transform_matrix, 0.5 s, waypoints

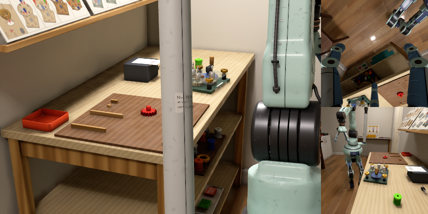R 351 -190 180, 0 0 -100, 0 100 0, 142, tips 0 -82 147, 71 41 147, -71 41 147. Base. Camera -745 299 554, 93 -9 -36, -10 -100 -1
matrix: -1.000 0.000 0.000 0.351 0.000 1.000 -0.001 -0.190 0.000 -0.001 -1.000 0.180; gripper: 0.142; thumb: 0.000 -0.082 0.147; index: 0.071 0.041 0.147; middle: -0.071 0.041 0.147
base: 0.000 0.000 0.000

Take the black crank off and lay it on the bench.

matrix: -1.000 0.000 0.000 0.351 0.000 1.000 0.000 -0.190 0.000 0.000 -1.000 0.180
base: 0.077 -0.081 0.204
